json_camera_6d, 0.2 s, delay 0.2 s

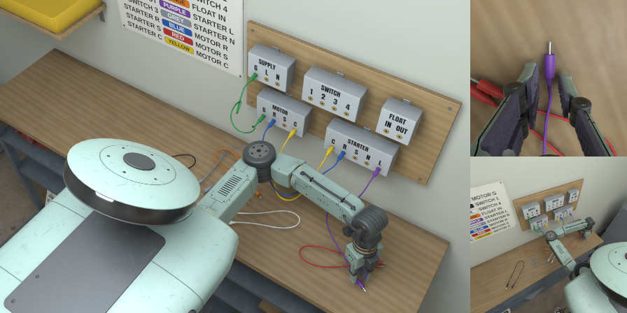R 350 337 1505, 5 69 72, -89 36 -28, 21. Base. Camera 1410, -1 -64 -77
{"arm": {"position": [0.350, 0.337, 1.505], "rotation": [0.453, 0.626, -0.635, -0.890, 0.358, -0.282], "gripper": 0.021}, "base": [0.000, 0.000, 0.000]}

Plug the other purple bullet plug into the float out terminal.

{"arm": {"position": [0.351, 0.345, 1.515], "rotation": [0.444, 0.623, -0.643, -0.894, 0.354, -0.275], "gripper": 0.021}, "base": [0.000, 0.000, 0.000]}
